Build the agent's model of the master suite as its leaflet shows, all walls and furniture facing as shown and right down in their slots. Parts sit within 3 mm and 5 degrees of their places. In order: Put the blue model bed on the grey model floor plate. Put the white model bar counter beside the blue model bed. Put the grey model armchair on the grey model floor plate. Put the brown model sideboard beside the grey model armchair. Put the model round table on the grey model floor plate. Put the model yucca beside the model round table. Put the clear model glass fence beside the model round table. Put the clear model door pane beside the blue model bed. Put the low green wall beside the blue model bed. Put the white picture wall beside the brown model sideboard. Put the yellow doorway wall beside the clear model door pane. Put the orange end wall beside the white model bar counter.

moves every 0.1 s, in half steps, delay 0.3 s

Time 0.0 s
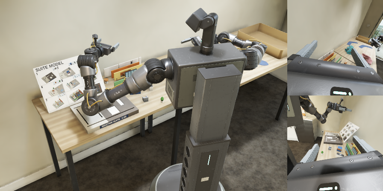C537 R568726679412507454455462581110e683723668 L445699649536507593593506463110e429743548

hold
R500496500 L500496500
R500488500e500488500 L500488500e500488500
R500476500e500476500 L500476500e500476500
R502464499e500462500 L502462499e500464500
R502454499e500456500 L502452499e498454501
R500442500e500450500 L502442499e496444501
R500442500e500450500 L500444500e496444501
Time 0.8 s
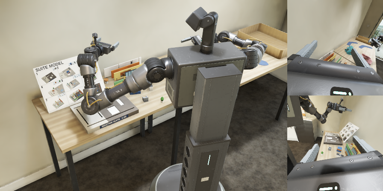C537 R568724679412507454455462581110e683721668 L445696649536507593593506463110e429740548

R500448500e500452500 L500450500e498450501
R500454500e500454500 L500454500e500456500
R500458500e500456500 L500458500e502458499
R500456500e500456500 L500456500e500456500
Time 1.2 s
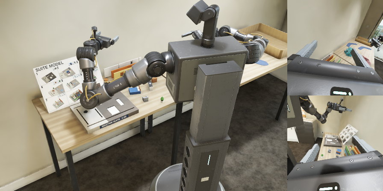C537 R568714679412507454455462581110e683711668 L445686649536507593593506463110e428730548

R500458500e500456500 L500458500e502458499
R500454500e500454500 L500454500e500456500
R500456500e500456500 L500456500e500456500
R500454500e500456500 L500454500e500454500
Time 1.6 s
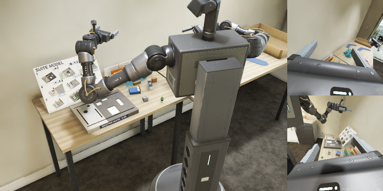C537 R568705679412507454455462581110e683703668 L445677649536507593593506463110e428721548

R502456499e500456500 L502456499e500456500
R502456499e500456500 L502456499e500458500
R500458500e500456500 L502456499e500458500
R500458500e500456500 L500458500e500458500
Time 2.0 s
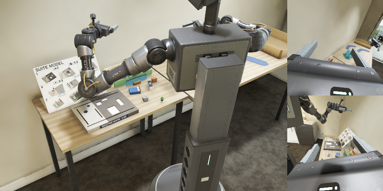C537 R568696679412507454455462581110e683694668 L445668649536507593593506463110e428713548

R500458500e500458500 L500458500e500458500
R500460500e500460500 L500460500e502460499
R500466500e499460498 L500464500e504464499
R500476500e499468498 L500476500e506474498
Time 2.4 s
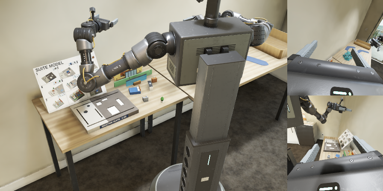C537 R568687679412507454455462581110e683685668 L446660649536507593593506463110e428704548

hold
hold
hold
hold
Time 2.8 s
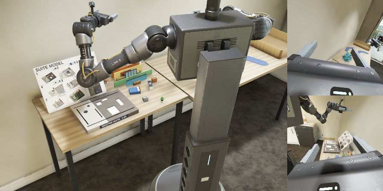C537 R568681679412507454455462581110e683677668 L445653649536507593593506463110e429697548

hold
hold
B500500501
B500500505
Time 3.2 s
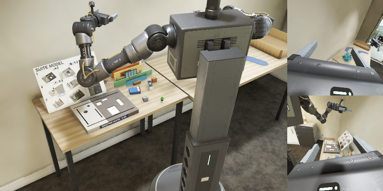C537 R568681680412507454455462581110e682677668 L445653649536507593593506463110e429697548

B500500511
B500500517
B500500522
L498500497 B500500528
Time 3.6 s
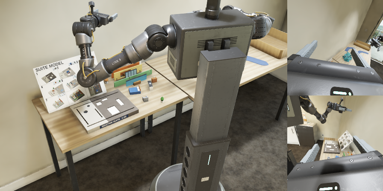C537 R567681679412507453454462580110e682677669 L445653648535507593593506464110e429697547

B500500533
R499500498 B500500538
B500500542
L499498498 B500500547
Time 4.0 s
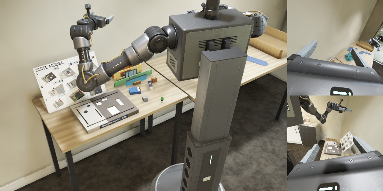C537 R558681678415507447449462577110e675677675 L439653638529507596595506471110e430697538

R497498499 B500500552
B500500556
L499500498 B500500561
B500500565
